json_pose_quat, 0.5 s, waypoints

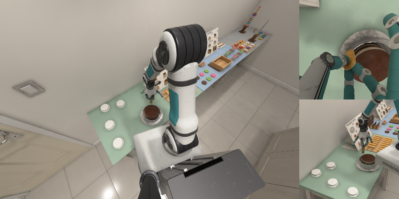R 467 -3 161, 0 -8 -100, -86 51 -4, 8, tips 0 -13 147, 88 -29 145, 7 9 146, -7 9 147, -97 -31 142. Base. Camera 8 165 888, 51 -17 -84, -31 -95 0
{"arm": {"position": [0.467, -0.003, 0.161], "rotation": [0.020, 0.494, -0.869, 0.036], "gripper": 0.008, "thumb": [0.000, -0.013, 0.147], "index": [0.088, -0.029, 0.145], "middle": [0.007, 0.009, 0.146], "ring": [-0.007, 0.009, 0.147], "little": [-0.097, -0.031, 0.142]}, "base": [0.000, 0.000, 0.000]}

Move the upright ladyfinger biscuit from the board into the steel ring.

{"arm": {"position": [0.449, 0.021, 0.169], "rotation": [0.031, 0.682, -0.729, 0.044], "gripper": 0.000, "thumb": [0.000, -0.004, 0.142], "index": [0.089, -0.029, 0.145], "middle": [0.004, 0.003, 0.142], "ring": [-0.003, 0.003, 0.143], "little": [-0.100, -0.032, 0.140]}}
